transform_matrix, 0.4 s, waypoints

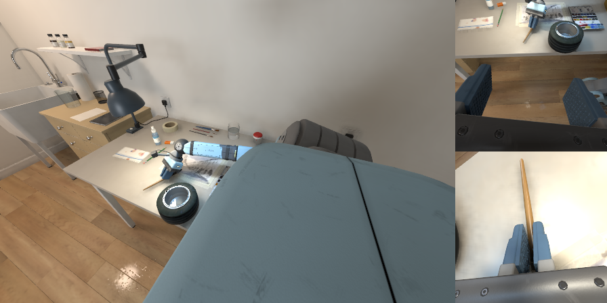R 588 -426 780, 31 61 -73, 89 -45 0, 9. L 612 53 1061, -3 -91 -41, -98 11 -17, 91. Camera 101 -79 1355, 30 -71 -63, -92 -39 0
right matrix: 0.327 0.892 0.312 0.588 0.653 -0.452 0.607 -0.426 0.683 0.005 -0.731 0.780; gripper: 0.009
left matrix: -0.202 -0.979 -0.033 0.612 -0.392 0.112 -0.913 0.053 0.897 -0.172 -0.406 1.061; gripper: 0.091

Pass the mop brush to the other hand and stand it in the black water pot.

right matrix: 0.272 0.887 0.373 0.564 0.536 -0.462 0.707 -0.402 0.799 0.008 -0.601 0.875; gripper: 0.000
left matrix: -0.376 -0.906 -0.193 0.582 -0.400 0.347 -0.849 -0.080 0.836 -0.242 -0.493 1.022; gripper: 0.040
